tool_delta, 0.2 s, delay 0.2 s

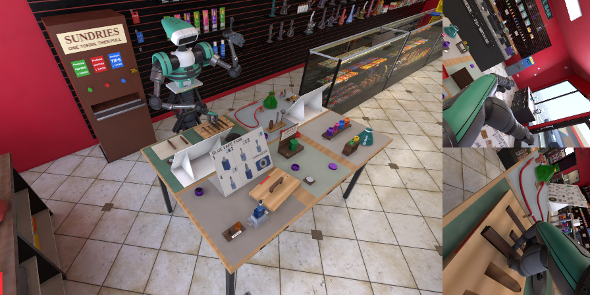R -75 1101 1597, 23 92 -32, 81 0 59, 6, tips 15 31 125, 16 61 126, 7 43 71, -9 40 63, -21 40 57. L 84 449 1696, -30 -14 -94, -93 -18 32, 96, tips 15 12 123, 21 -106 124, 4 -106 125, -13 -107 122, -28 -104 102. Base. Camera 1136, -1 65 76, 100 2 0

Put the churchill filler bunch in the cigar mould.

R502500500500500500503t500499500i500501500m500500501r500500501l500500500 L500500500 B500500500
